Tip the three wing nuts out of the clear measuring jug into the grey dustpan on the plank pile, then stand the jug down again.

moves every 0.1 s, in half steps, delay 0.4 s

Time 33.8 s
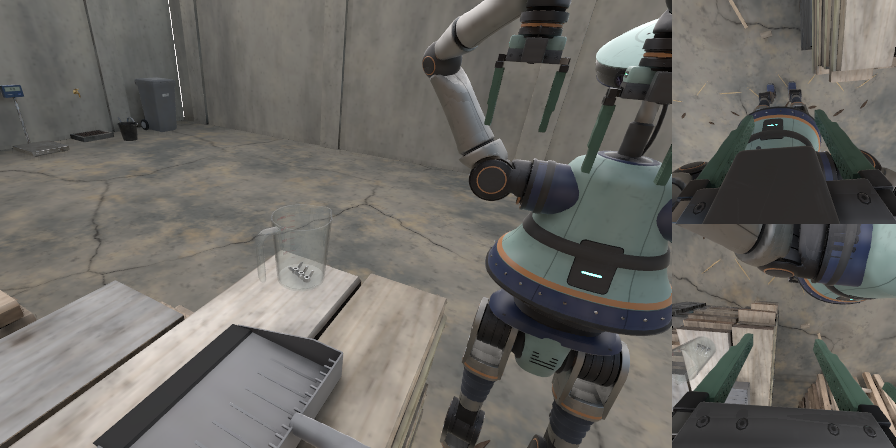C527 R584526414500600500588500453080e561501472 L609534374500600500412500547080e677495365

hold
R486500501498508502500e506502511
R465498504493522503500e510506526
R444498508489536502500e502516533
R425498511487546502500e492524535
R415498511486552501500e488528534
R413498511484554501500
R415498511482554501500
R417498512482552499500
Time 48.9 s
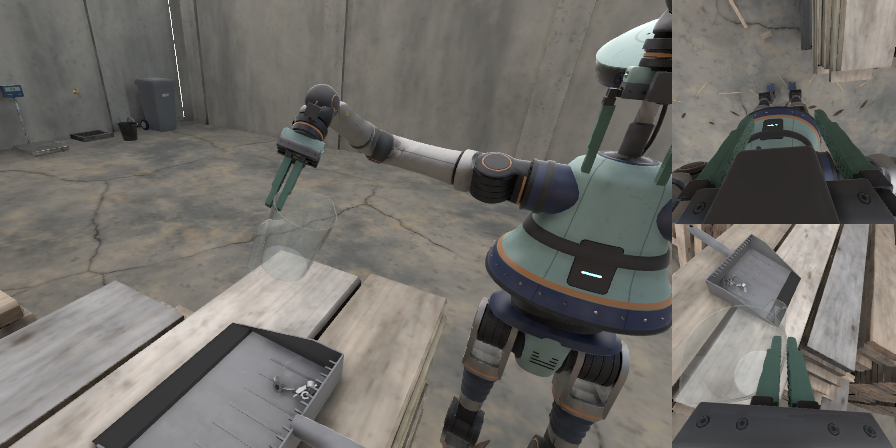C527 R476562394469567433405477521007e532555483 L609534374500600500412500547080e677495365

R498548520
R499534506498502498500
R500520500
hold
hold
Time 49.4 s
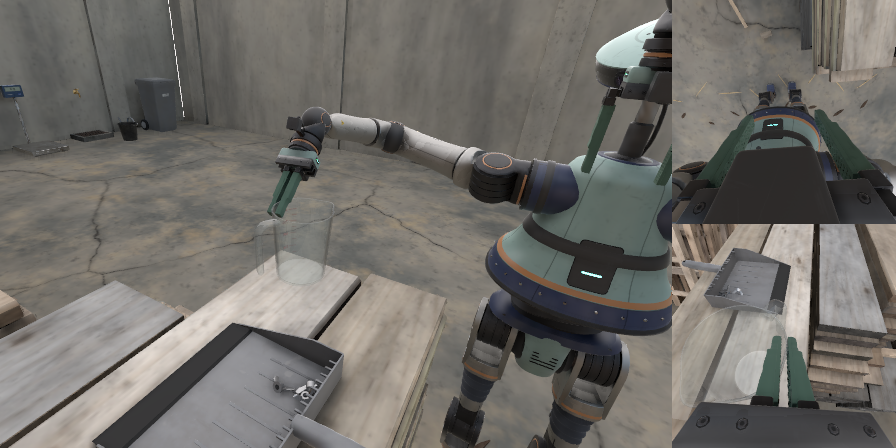C527 R475573405472561426408506540007e542551496 L609534374500600500412500547080e677495365

hold
R502502498500498500529
hold
R500500500500500500500
hold
hold
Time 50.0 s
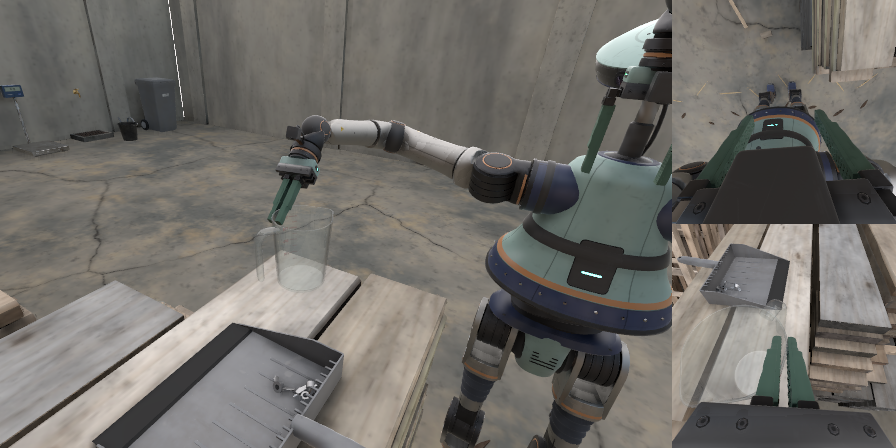C527 R474576405472561426409507540007e543551497 L609534374500600500412500547080e677495365

hold
R500498502
R506488513
R511474530
R518458548
R524448561500500500513
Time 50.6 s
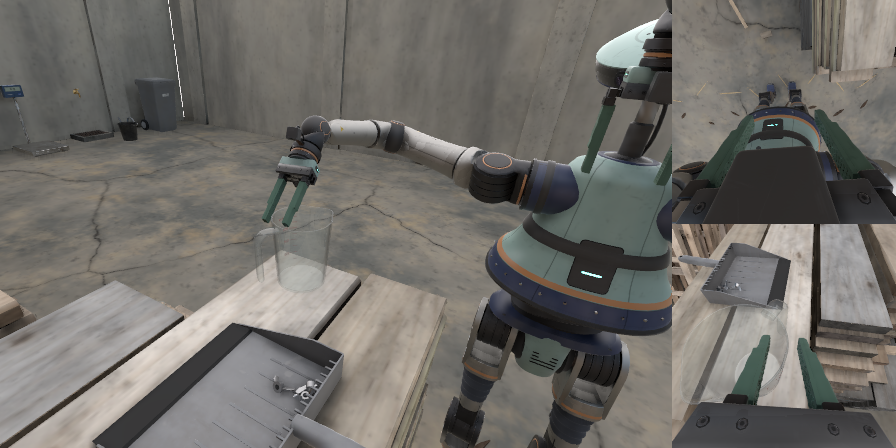C527 R475576405473561426408507540036e543551497 L609534374500600500412500547080e677495365

R527444568
R525446565500500500540e530500524
R521454554500500500534
R515464543
R508480524
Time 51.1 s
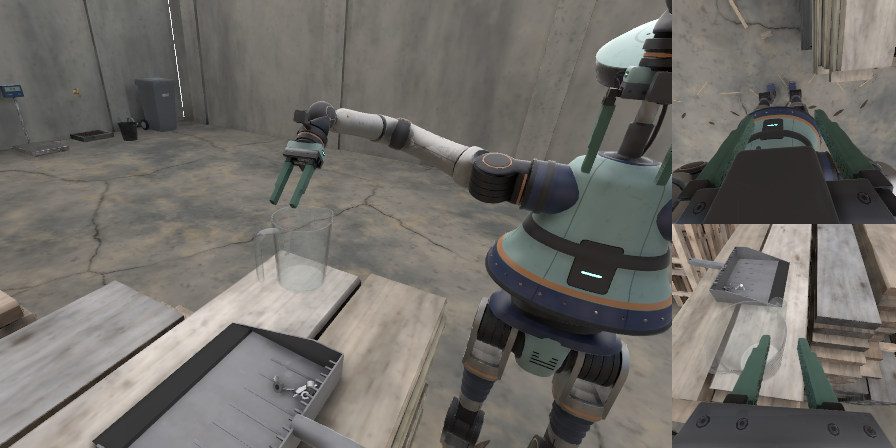C527 R478568415472561426409507540037e549549502 L609534374500600500412500547080e677495365

hold
hold
hold
hold
hold
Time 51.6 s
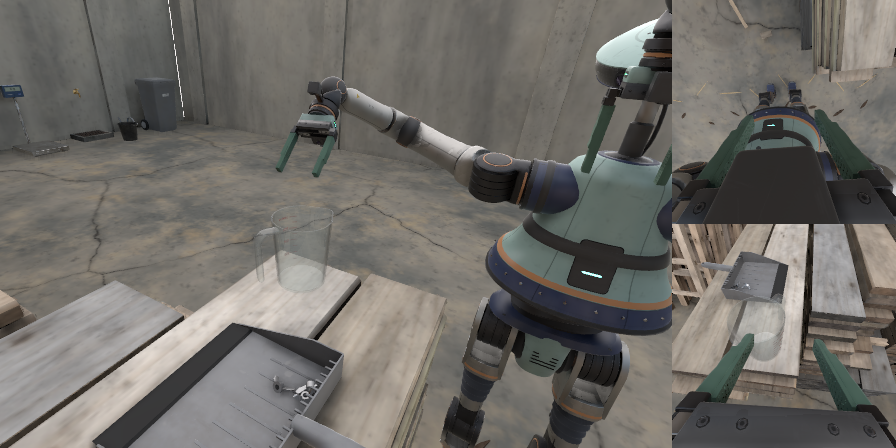C527 R483557428472561426408506540080e556549507 L609534374500600500412500547080e677495365

hold
hold
hold
hold
hold
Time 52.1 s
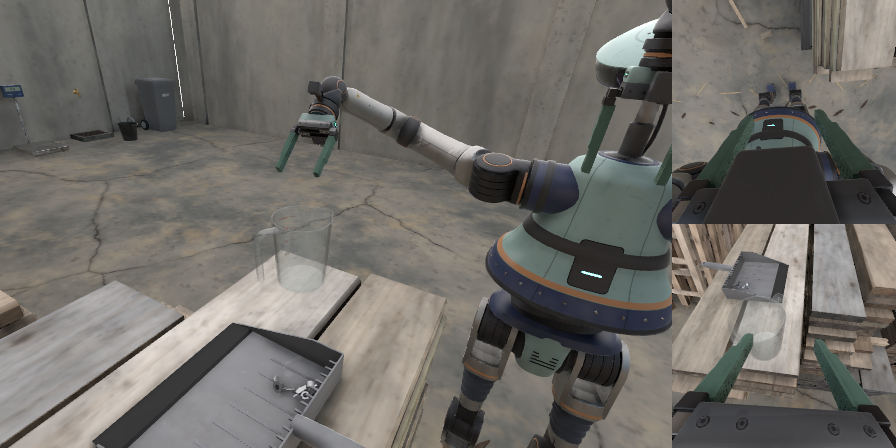C527 R483557428472561426408507540080e556549507 L609534374500600500412500547080e677495365

hold
hold
hold
hold
hold
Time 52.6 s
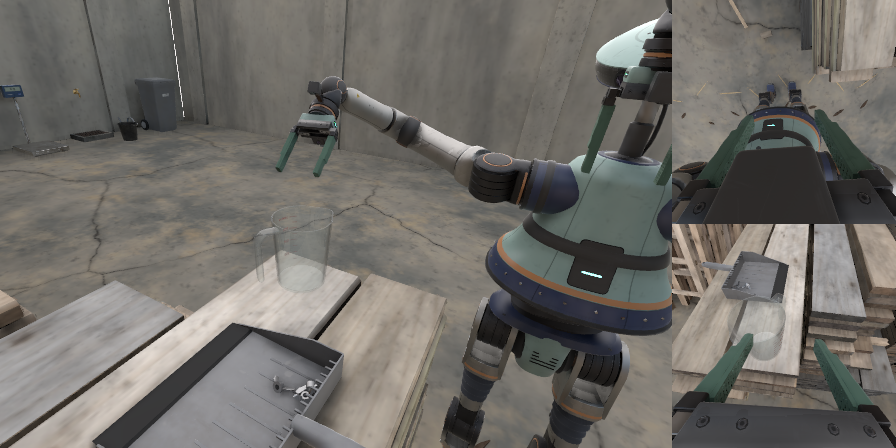C527 R483557428472561426408507540080e556549507 L609534374500600500412500547080e677495365

done
